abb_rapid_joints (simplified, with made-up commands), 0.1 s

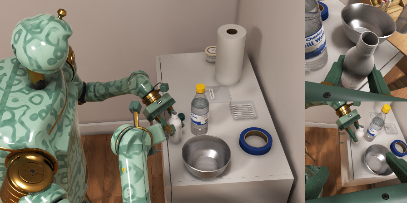R joints 73 41 -45 141 -127 91 -38, 381 -40 1058, 23 71 -67, 93 5 37, 110. L joints 6 30 -5 131 -147 75 -43, 461 165 867, 57 -62 -54, -74 -67 0, 41. Torso joints 261. Camera 396 -793 1870, -1 74 -67, 100 -4 -5
T_ROB_R: MoveAbsJ [73.3,41.1,-45.1,140.8,-126.7,91.0,-38.2], v10, fine, tool0;
T_ROB_R: g_MoveTo 110.0;
T_ROB_L: MoveAbsJ [6.4,30.1,-5.1,130.6,-146.9,75.0,-42.7], v10, fine, tool0;
T_ROB_L: g_MoveTo 41.0;
Set_torso [260.9];

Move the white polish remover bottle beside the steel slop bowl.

T_ROB_L: MoveAbsJ [5.5,29.5,-5.6,129.3,-146.7,73.3,-43.7], v80, fine, tool0;
T_ROB_L: g_MoveTo 35.7;
